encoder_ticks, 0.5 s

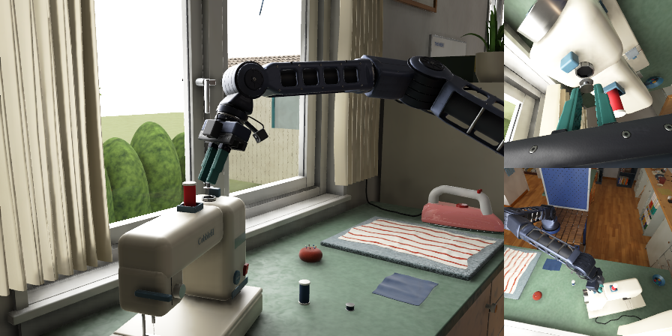R joints 1 59 77 74 -50 61 -15, 847 508 321, 7 46 -89, -99 15 0, 19. Camera 134 1222 513, 63 -76 -17, -77 -64 0
2059,2723,2921,2885,1481,2737,1877,19

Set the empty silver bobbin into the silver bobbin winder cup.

2059,2726,2916,2890,1478,2730,1879,0
